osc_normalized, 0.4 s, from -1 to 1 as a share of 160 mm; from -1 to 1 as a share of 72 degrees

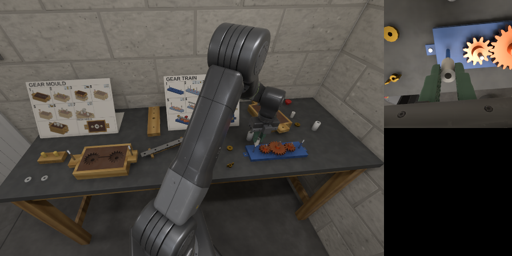R 358 -472 112, 0 0 -100, -18 -98 0, 18. Base. Camera -89 -25 705, 70 -20 -69, -27 -96 0

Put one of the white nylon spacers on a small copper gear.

[-0.002, -0.002, -0.032, 0.000, 0.000, 0.000, 0.99, 0.000, 0.000, 0.000]
